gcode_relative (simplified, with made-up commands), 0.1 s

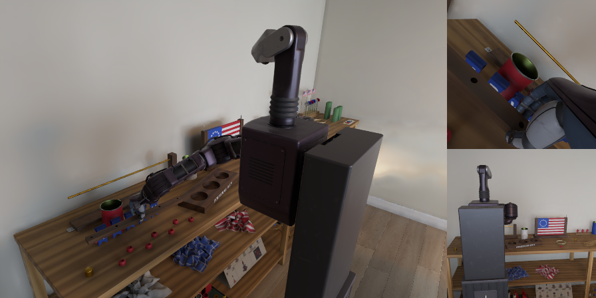R 510 125 97, 11 0 -99, 99 0 11, 23, tips 13 22 104, 18 58 105, 4 58 105, -11 57 102, -23 55 92. Base. Camera -255 594 701, 59 -72 -37, -77 -64 3

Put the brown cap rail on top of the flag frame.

G91 G1 X1.9 Y-21.0 Z8.8 A0.0 B0.0 C0.0 S8.7
